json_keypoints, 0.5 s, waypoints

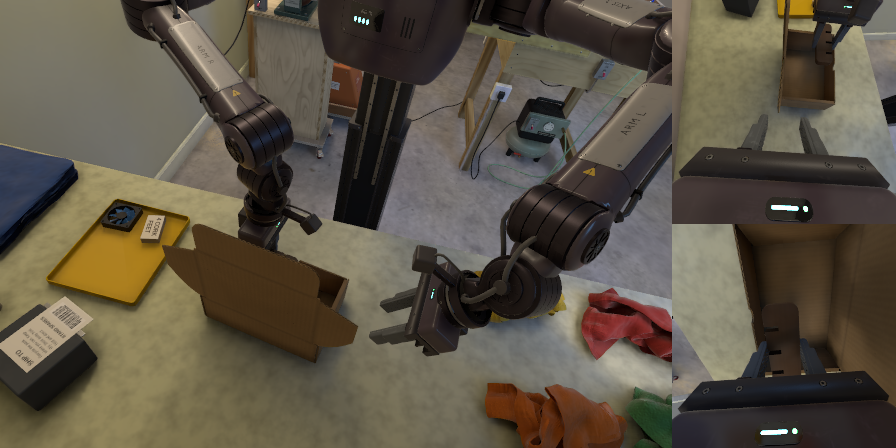R 480 -69 118, 0 0 -100, 100 0 0, 43. L 581 176 223, 0 -57 -82, -100 1 0, 45. Base. Camera 897 148 741, -66 -15 -74, -34 93 12
{"right": {"points": [479.7, -68.1, 238.1, 448.6, -68.6, 118.1, 511.4, -68.6, 118.2]}, "left": {"points": [581.8, 244.9, 321.7, 548.7, 176.2, 223.4, 613.8, 175.7, 223.4]}, "base": [0.0, 0.0, 0.000]}

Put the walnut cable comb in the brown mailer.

{"right": {"points": [481.3, 4.1, 159.7, 455.1, 4.7, 39.7, 508.0, 3.2, 39.8]}, "left": {"points": [581.4, 245.4, 321.9, 548.4, 176.9, 223.6, 613.5, 176.4, 223.6]}, "base": [0.0, 0.1, 0.000]}
